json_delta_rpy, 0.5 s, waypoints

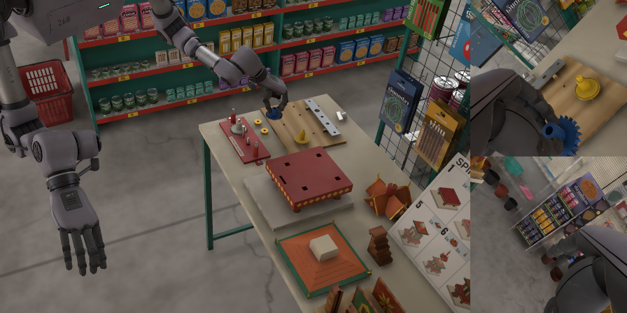R 516 -362 267, 18 -28 -94, 96 -16 23, 96, tips 15 -12 123, 26 105 124, 5 106 125, -16 106 122, -40 102 103. L 371 471 109, 0 0 -100, -65 -76 0, 12, tips 15 -33 124, 22 -61 125, 5 -58 125, -12 -41 57, -27 -39 52. Base. Camera 1129 -597 1065, -49 56 -67, 75 67 1

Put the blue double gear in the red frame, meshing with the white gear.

{"right": {"position": {"x": 0.0, "y": -0.3, "z": -0.1}}, "left": {"position": {"x": -49.3, "y": -88.7, "z": 9.9}, "rotation": {"roll": -0.2, "pitch": 0.3, "yaw": -0.1}, "grip": 0.00, "thumb": {"thumb_x": 2.1, "thumb_y": -20.0, "thumb_z": -7.5}, "index": {"index_x": -1.0, "index_y": 10.7, "index_z": -3.0}, "middle": {"middle_x": 0.0, "middle_y": 8.8, "middle_z": -4.1}, "ring": {"ring_x": 0.0, "ring_y": -1.0, "ring_z": -0.9}, "little": {"little_x": 0.0, "little_y": -1.0, "little_z": -0.8}}, "base": {"forward": 0.1, "left": 0.0, "turn_left": 0.0}}
